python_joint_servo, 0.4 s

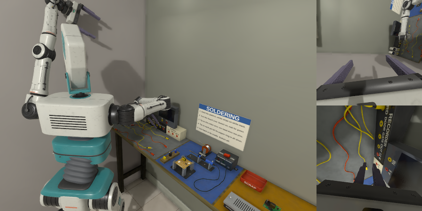R joints 89 43 -102 90 -115 105 18, 498 -392 891, -2 -60 -80, 49 -70 51, 24. L joints 157 -7 100 8 121 99 -90, 452 41 1616, 62 -64 -45, -51 10 -85, 128. Torso joints 347. Base. Camera -722 -426 1516, 94 2 -34, 4 -100 4
right.servo_j([1.554, 0.754, -1.780, 1.576, -2.004, 1.841, 0.308])
right.gripper.move(0.024)
left.servo_j([2.746, -0.120, 1.743, 0.132, 2.106, 1.734, -1.574])
left.gripper.move(0.128)
torso.move(0.347)
base.move(0.000, 0.000, 0.000)

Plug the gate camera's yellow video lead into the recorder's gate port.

right.servo_j([1.549, 0.858, -1.829, 1.528, -1.867, 1.853, -0.200])
